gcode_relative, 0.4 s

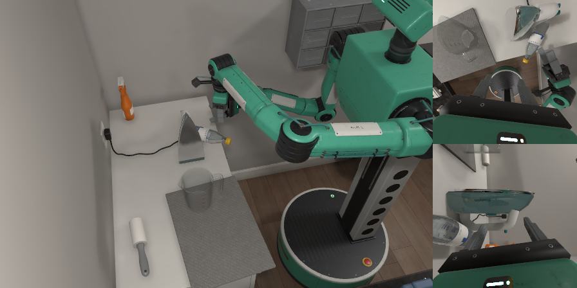R 603 -278 184, 95 30 -7, 3 15 99, 84. L 595 -129 316, -1 0 -100, -41 -91 0, 59. Camera 821 832 1237, -14 -66 -74, -98 22 -1

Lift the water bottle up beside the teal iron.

T1 G91 G1 X4.7 Y-7.3 Z-21.2 A-14.7 B14.6 C1.0 S84.0
T2 G91 G1 X-0.2 Y0.7 Z0.2
